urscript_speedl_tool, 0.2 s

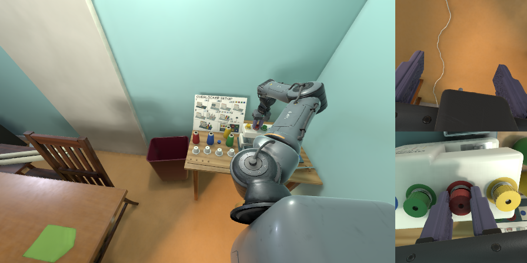R 405 599 677, 0 100 0, -100 0 3, 27. L -302 790 -54, 0 100 0, 7 0 100, 94. Base. Head -86 44. Camera 799, 0 69 72, 100 0 0

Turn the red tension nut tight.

speedl(in_tool([-0.001, -0.002, 0.001, 0.00, 0.00, 1.97]), a=5) # right
rq_move(255) # right
speedl(in_tool([0.000, 0.000, 0.000, 0.00, 0.00, 0.00]), a=5) # left
rq_move(0) # left
set_base([0.000, 0.000, 0.00])
set_head([0.00, 0.00])
